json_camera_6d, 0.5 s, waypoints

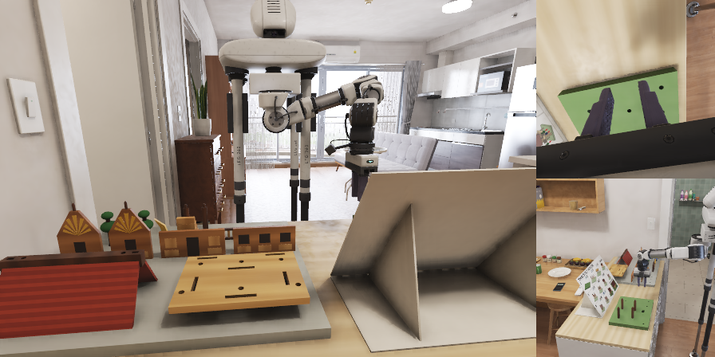R 260 47 765, 2 97 23, -9 -22 97, 32. Base. Camera 344, -1 -97 -23
{"arm": {"position": [0.260, 0.047, 0.765], "rotation": [-0.996, 0.040, -0.085, -0.092, -0.223, 0.970], "gripper": 0.032}, "base": [0.000, 0.000, 0.000]}

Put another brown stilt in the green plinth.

{"arm": {"position": [0.064, 0.051, 0.764], "rotation": [-0.996, 0.034, -0.086, -0.092, -0.226, 0.970], "gripper": 0.032}, "base": [0.000, 0.000, 0.000]}
